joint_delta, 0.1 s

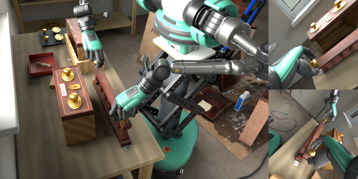R joints 114 50 -112 111 117 -45 -35, 444 -62 142, 1 0 -100, 11 99 0, 38, tips 15 20 124, 24 73 126, 7 74 125, -10 40 66, -22 40 59. L joints 125 77 -122 117 75 -48 29, 507 282 141, 0 0 -100, -96 28 0, 38, tips 15 -20 124, 24 -74 125, 7 -73 125, -10 -40 66, -22 -39 59. Torso joints 235. Camera 838 775 773, -45 -61 -65, -83 55 6

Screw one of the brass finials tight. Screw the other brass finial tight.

R428448575393610346215501t500500500i500501499m500500499r500500500l500500500 L487458512540342376853501t500500500i500500500m500500500r500500500l500500500
